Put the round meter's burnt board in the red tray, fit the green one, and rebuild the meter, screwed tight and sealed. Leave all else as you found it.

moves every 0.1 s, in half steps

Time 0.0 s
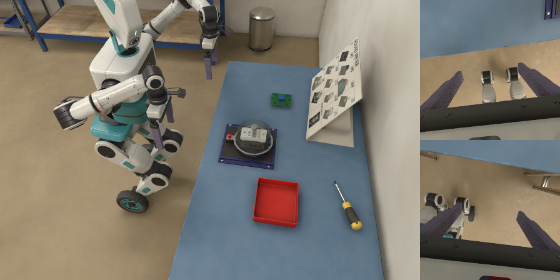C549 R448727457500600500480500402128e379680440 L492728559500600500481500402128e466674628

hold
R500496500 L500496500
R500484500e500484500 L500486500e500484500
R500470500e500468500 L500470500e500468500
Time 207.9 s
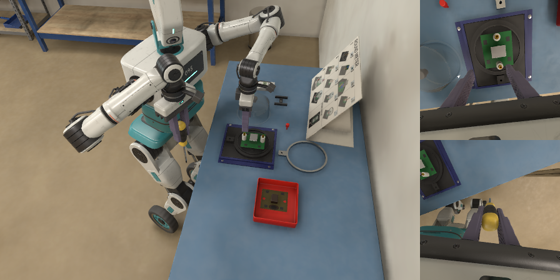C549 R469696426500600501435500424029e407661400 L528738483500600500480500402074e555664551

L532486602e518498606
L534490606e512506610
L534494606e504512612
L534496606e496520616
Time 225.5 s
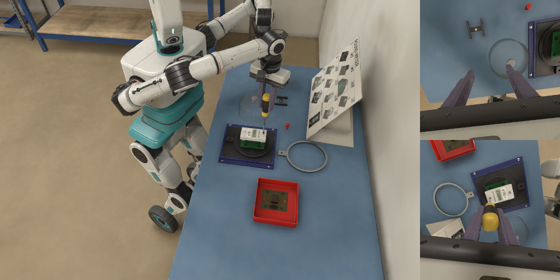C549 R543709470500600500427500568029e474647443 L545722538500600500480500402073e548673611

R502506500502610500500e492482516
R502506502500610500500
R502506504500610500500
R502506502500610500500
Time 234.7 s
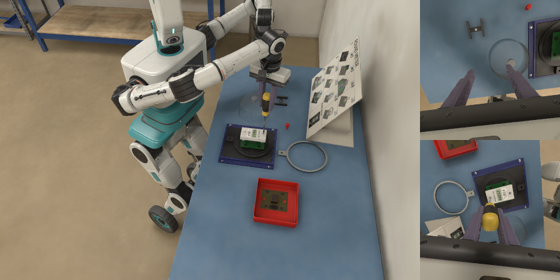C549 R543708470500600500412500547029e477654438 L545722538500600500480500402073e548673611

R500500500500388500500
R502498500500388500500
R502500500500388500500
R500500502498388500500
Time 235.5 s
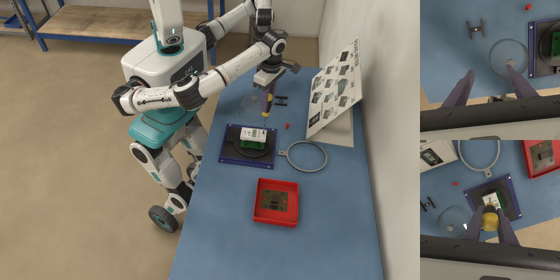C549 R543709470500600500434500425029e479660436 L545722538500600500480500402073e548673611

R500506500500590500500e492486502
R500506500500612500500
R500506500500616500500
R500506500502616500500
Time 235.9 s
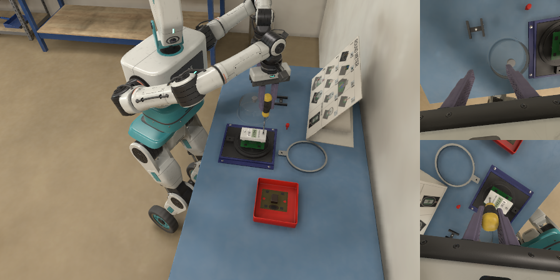C549 R543709470500600500400500492029e478657437 L545723538500600500480500402073e548673611

R500506500502616500500
R500506502500616500500e492480508
R500506502500616500500
R500506502500616500500
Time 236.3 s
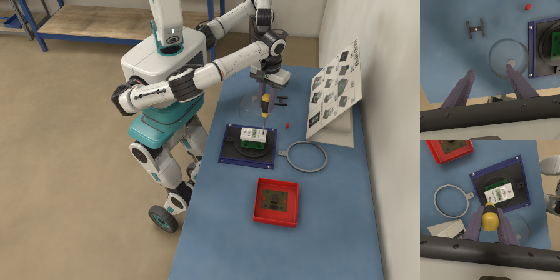C549 R543709470500600500430500571029e476653439 L545722538500600500480500402073e548673611

R500506502500616500500
R500506502500616500500
R502506502500616500500
R502506502500616500500e490480514
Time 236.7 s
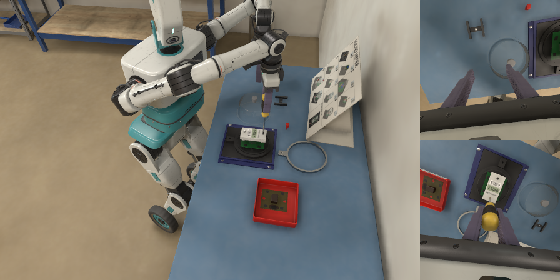C549 R543709471500600500509500600029e475650441 L545722538500600500480500402073e548673611

R500506500500616500500
R500506500500618498500
R502506500500618500500
R502506502500616500500e492480522
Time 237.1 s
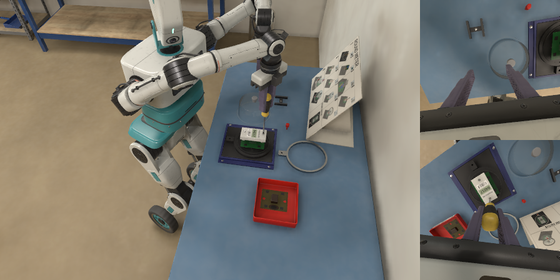C549 R543709471500600500583500556029e473646444 L545722538500600500480500402073e548673611

R502506502500616500500
R502506502500616500500
R502506500500616500500
R502506500500616500500
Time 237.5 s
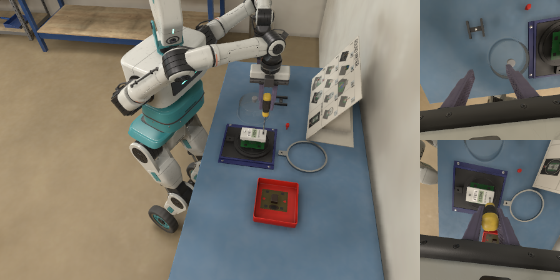C549 R543709471500600500596500473029e471642449 L545722538500600500480500402073e548673611

R500504500500608500500e492482528
R500504500500568500500
hold
hold
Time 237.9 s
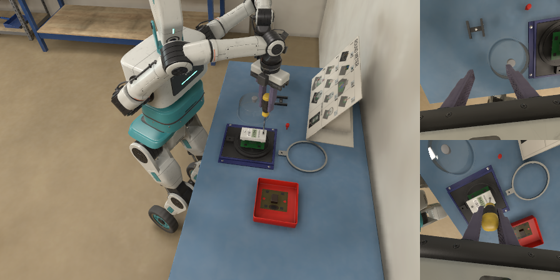C549 R543709471500600500570500429029e470639453 L545722538500600500480500402073e548673611

R500504500500502500500
hold
hold
R500498500500494500500
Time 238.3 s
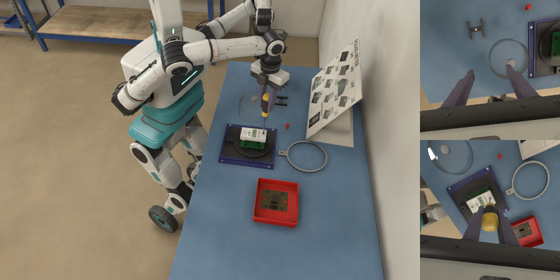C549 R543709471500600500570500429029e470639453 L545722538500600500480500402073e548673611

R500492500500478500500
R500490500500442500500
R500494500500406500500
R500498500500392500500
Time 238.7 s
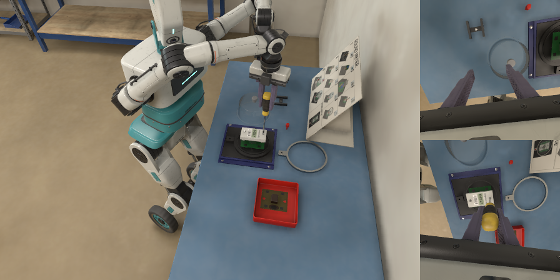C549 R543708471500600500593500464029e471641450 L545722538500600500480500402073e548673611

R500500500500388500500
R500500500500388500500
R500500500500388500500e506514484
R500500500500388500500
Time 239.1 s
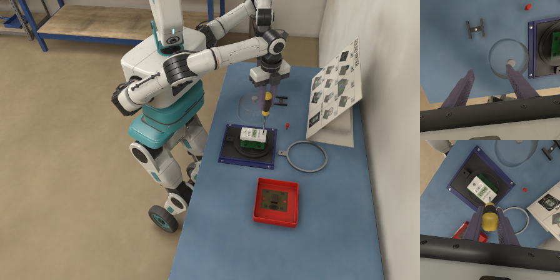C549 R543708471500600500588500547029e473645445 L545722538500600500480500402073e548673611

R500500500500388498500
R500500500500388498500
R500500500500388500500
R500500500500388500500
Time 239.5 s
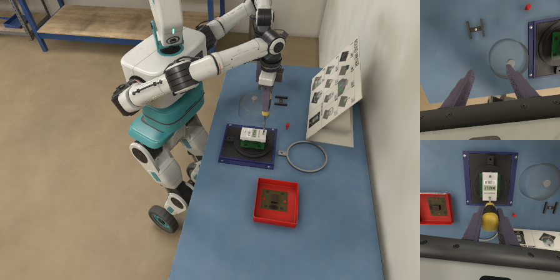C549 R543708471500600500522500598029e474649441 L545722538500600500480500402073e548673611

R500500498500388500500e506514490
R500500498500388500500
R500500500500388500500
R500500500500388500500
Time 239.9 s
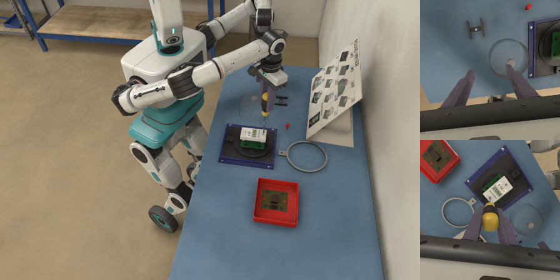C549 R543708470500600500440500580029e476652439 L545722538500600500480500402073e548673611

R500500500498388500500
R500498500500386500500
R500500500500386500500e506512496
R502500500500388500500
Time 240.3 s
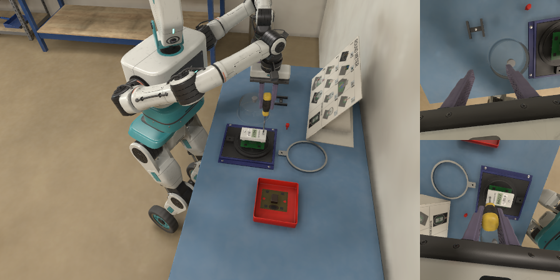C549 R543708470500600500400500506029e477656438 L545722538500600500480500402073e548673611

R500500500498388500500
R500500502500388500500
R500500502500396500500
R500508500500436500500
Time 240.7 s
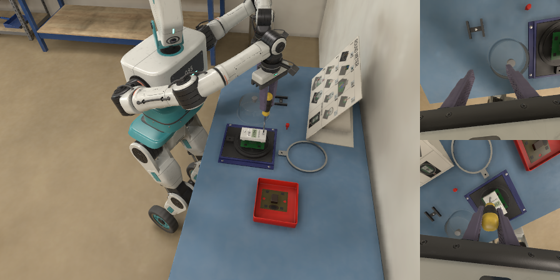C549 R543708470500600500428500430029e479659437 L545722538500600500480500402073e548673611

R500514500498486500500
R500510500500544500500
R500506500500592500500e494486502
R500506500500612500500
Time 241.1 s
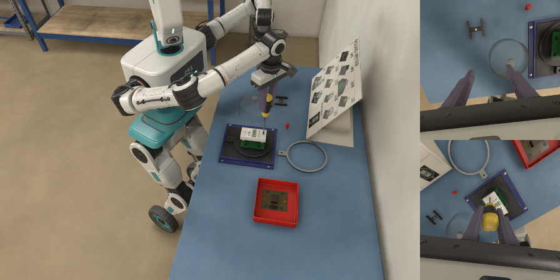C549 R543709470500600500413500451029e478658437 L545722538500600500480500402073e548673611

R500506500500616500500
R500506500500616500500
R500506500502616500500
R500506500502616500500e490482504
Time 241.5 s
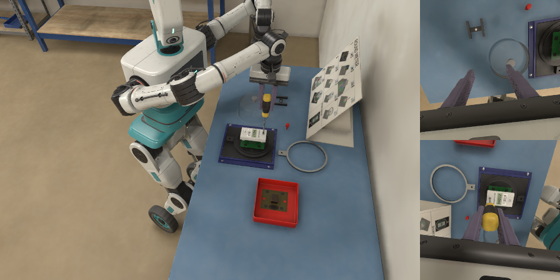C549 R543709470500600500406500535029e477656437 L545722538500600500480500402073e548673611

R500506502500616500500
R500506502500616500500
R500506502500616500500
R500506502500616500500
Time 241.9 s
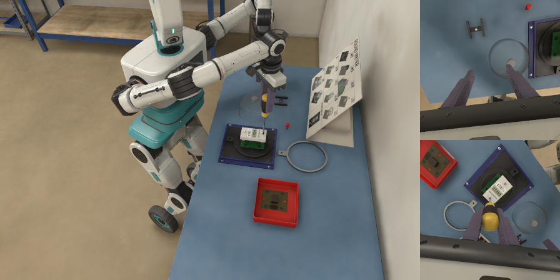C549 R543709470500600500467500594029e475652439 L545722538500600500480500402073e548673611

R502506502500616500500
R502506502500616500500e490478514
R502506502500616500500
R500506502500616500500
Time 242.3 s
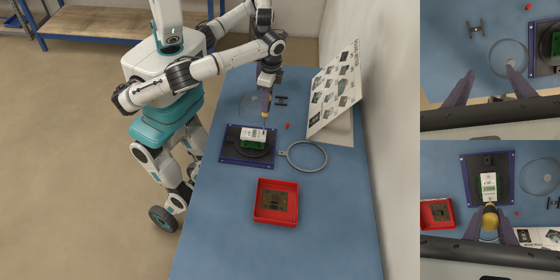C549 R543709471499600500551500586029e474647443 L545722538500600500480500402073e548673611

R502506502500616500500
R502506502500618500500
R502506502500618500500e490480522
R502506500500616500500
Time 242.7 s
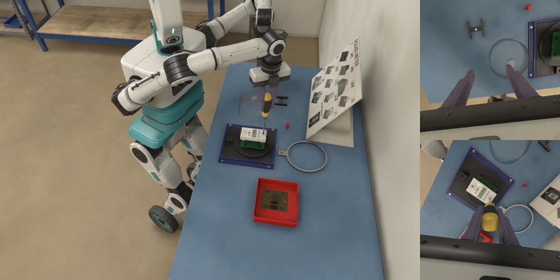C549 R543709471500600500599500516029e472643446 L545722538500600500480500402073e548673611

R502506500500616500500
R500506500500616500500
R500504500500608500500
R500504502500568500500
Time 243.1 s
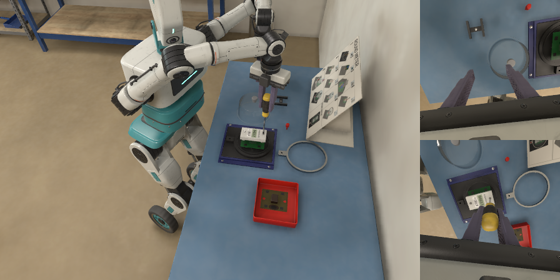C549 R543709471500600500577500436029e471640451 L545722538500600500480500402073e548673611

hold
R502504500500506500500
hold
hold
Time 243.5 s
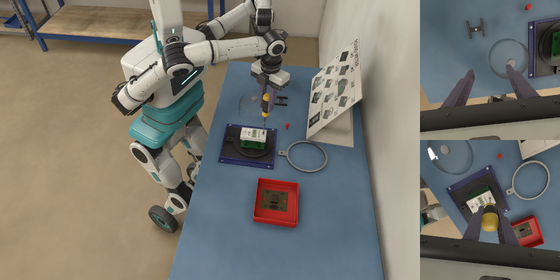C549 R543709471500600500570500428029e471640452 L545722538500600500480500402073e548673611

R500498500500492500500
R500492500500478500500
R500490500500444500500
R498494500500408500500e502508484
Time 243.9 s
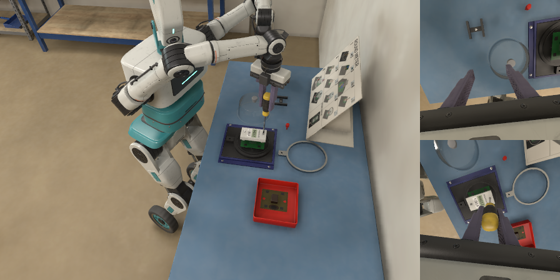C549 R543708471500600500584500446029e471640451 L545722538500600500480500402073e548673611

R500498500500390500500
R500500500500388500500
R500500500500388500500
R500500500500388498500
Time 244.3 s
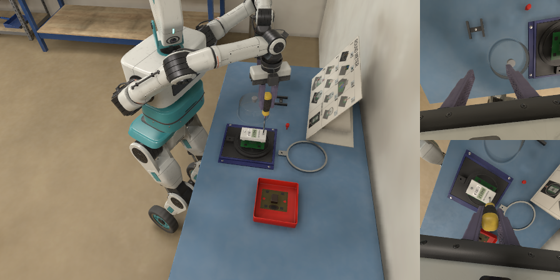C549 R543708471500600500596500527029e473644446 L545722538500600500480500402073e548673611

R500500500500388498500
R498500500500388500500e506514486
R498500500500388502500
R500500498500388500500
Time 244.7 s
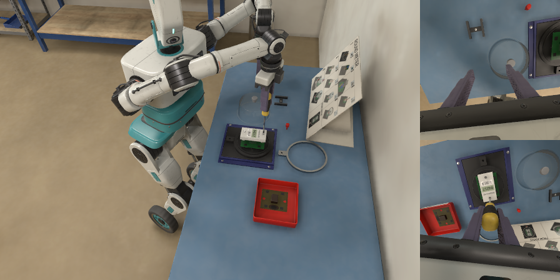C549 R543708471500600500542500591029e474647442 L545722538500600500480500402073e548673611

R500500498500388500500
R500500500500388500500
R500500500500388500500
R500500500500388500500e504512492
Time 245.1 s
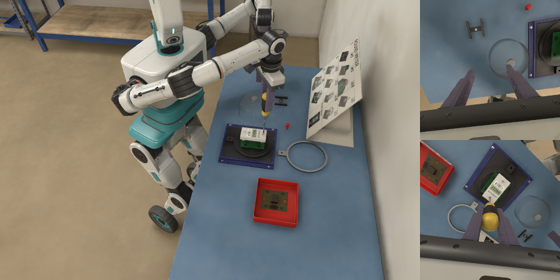C549 R543708471500600500459500591029e476652439 L545722538500600500480500402073e548673611

R500500500500388500500
R500500500500386500500
R502500500500386500500
R502500500500388500500
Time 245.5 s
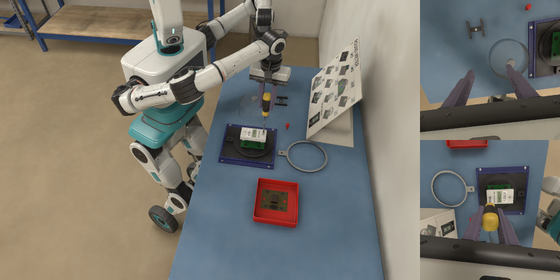C549 R543708470500600500404500527029e477655438 L545722538500600500480500402073e548673611

R500498500500388500500
R500500500500388500500
R500500500498388500500e504508500
R500502500498396500500
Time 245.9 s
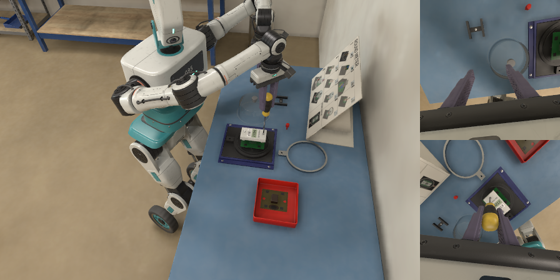C549 R544708470500600500416500445029e479658437 L545723538500600500480500402073e548673611

R500506502500436500500
R500514500500486500500
R500510500500544500500
R500506500500592500500
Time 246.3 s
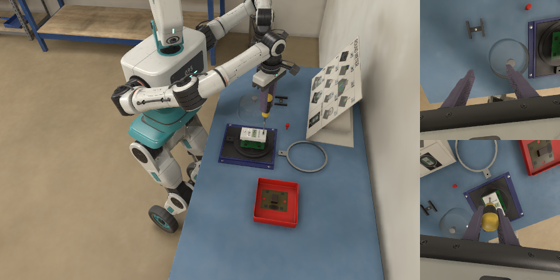C549 R543709470500600500425500434029e479659436 L545722538500600500480500402073e548673611

R500506500500612500500
R500506500500616500500
R500506500502616500500e492482504
R500506500502616500500
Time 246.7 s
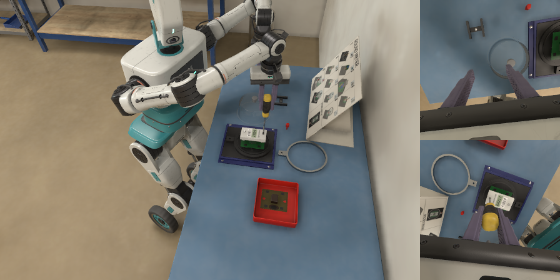C549 R543709470500600500401500514029e477656437 L545722538500600500480500402073e548673611

R500506502500616500500
R500506502500616500500
R500506502500616500500
R500506502500616500500
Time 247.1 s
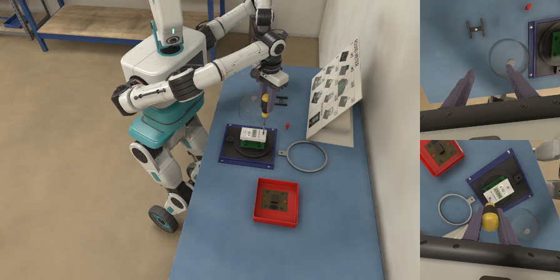C549 R543709470500600500447500585029e476653439 L545722538500600500480500402073e548673611

R500506502500616500500e490478510
R500506502500616500500
R500506502500616500500
R502506502500616500500
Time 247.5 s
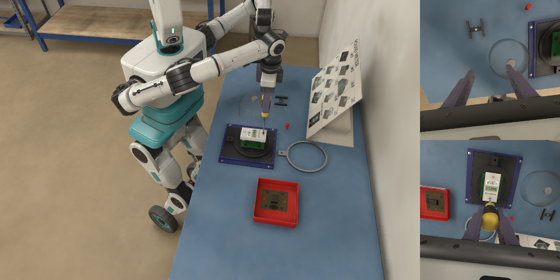C549 R543709471500600500531500595029e474649441 L545722538500600500480500402073e548673611

R502506502500616500500
R502506502500616500500e490480518
R502506502500616500500
R502506502500616500500
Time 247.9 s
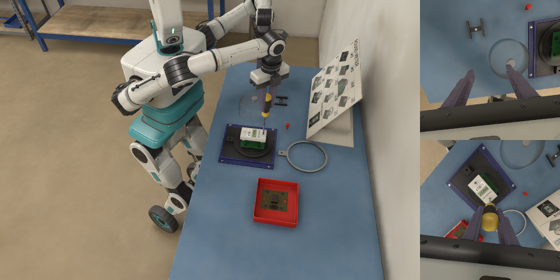C549 R543709471500600500593500537029e473645445 L545722538500600500480500402073e548673611

R502506500500616500500
R502506500500616500500
R502506500500616500500e490480528
R500504500500608500500
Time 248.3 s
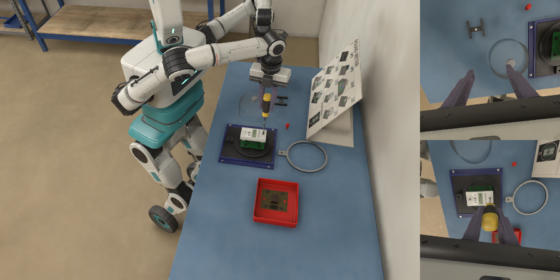C549 R543709471500600500588501453029e471641450 L545722538500600500480500402073e548673611

R500504502498568500500
R500504502498526500500
R500504500500506500500
hold
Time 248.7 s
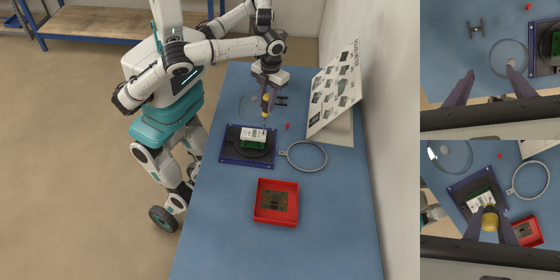C549 R543709471500600500570500428029e471639452 L545722538500600500480500402073e548673611

hold
R502498500500492500500
R502492500500478500500
R500490500500444500500
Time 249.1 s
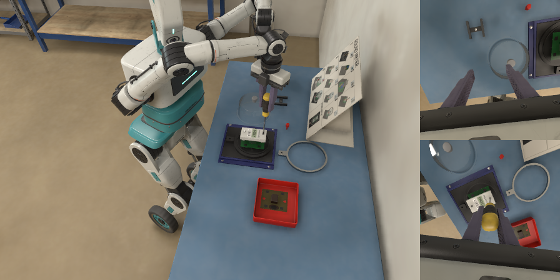C549 R544709471500600500575500434029e471640452 L545723538500600500480500402073e548673611

R498494500500408500500
R500498500500390500500
R500500500500388500500
R498500500500388500500
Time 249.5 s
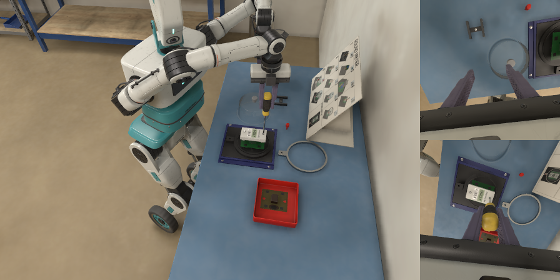C549 R543708471500600500600500506029e472643447 L545722538500600500480500402073e548673611

R498500500500388498500
R500500498500388500500
R500500498500388500500e506514488
R500500500500388500500
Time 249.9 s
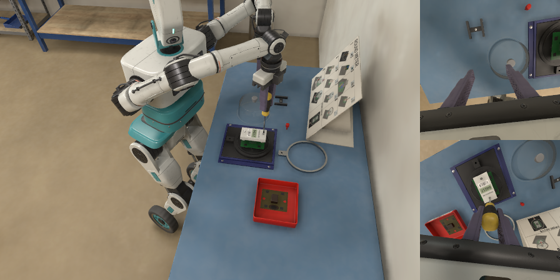C549 R543708471500600500561500580029e473647443 L545723538500600500480500402073e548673611

R500498502500388500500
R500500498500388500500
R500500498500388500500
R500500500500388500500
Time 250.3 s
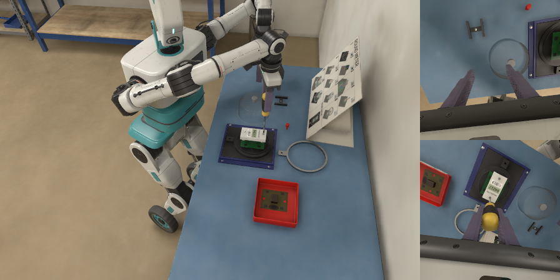C549 R543708470500600500479500598029e475651440 L545722538500600500480500402073e548673611

R500500500500388500500
R500500500500388500500e506512494
R500500500500386500500
R500500500500386500500
